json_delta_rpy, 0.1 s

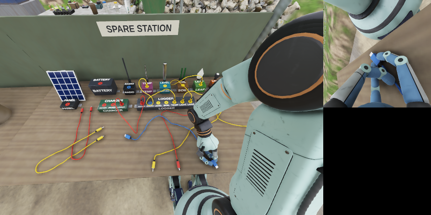R 135 -43 12, -65 -31 -70, 63 29 -72, 21, tips 0 28 102, 14 -1 144, -13 0 144. Base. Head -3 54. Camera 57 206 581, 58 -3 -81, -5 -100 0

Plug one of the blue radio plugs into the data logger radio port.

{"arm": {"position": {"x": 2.7, "y": 4.4, "z": 6.5}, "grip": 0.04}}
